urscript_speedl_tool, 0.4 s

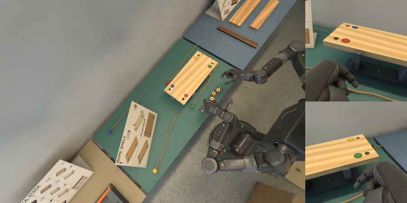R 367 1116 513, -65 73 -22, -32 0 95, 24, tips 15 20 125, 15 74 125, 6 44 75, -10 41 66, -21 39 60. L 258 1155 375, 12 73 68, 99 0 -16, 23, tips 15 -20 124, 15 -74 126, 7 -44 74, -10 -40 66, -21 -39 60. Base. Camera 2162, -12 94 32, 99 13 0

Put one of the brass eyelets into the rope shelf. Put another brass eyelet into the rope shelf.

speedl(in_tool([-0.086, -0.046, 0.218, 0.20, -0.09, -0.21]), a=5) # right
rq_move(190) # right
set_thumb([0.000, 0.000, 0.000]) # right
set_index([0.000, 0.000, 0.000]) # right
set_middle([0.000, 0.000, 0.000]) # right
set_ring([0.000, 0.000, 0.000]) # right
set_little([0.000, 0.000, 0.000]) # right
speedl(in_tool([-0.093, 0.008, 0.112, -0.15, -0.12, 0.20]), a=5) # left
rq_move(193) # left
set_thumb([0.000, 0.000, 0.000]) # left
set_index([0.000, 0.000, 0.000]) # left
set_middle([0.000, 0.000, 0.000]) # left
set_ring([0.000, 0.000, 0.000]) # left
set_little([0.000, 0.000, 0.000]) # left
set_base([0.000, 0.000, 0.000])
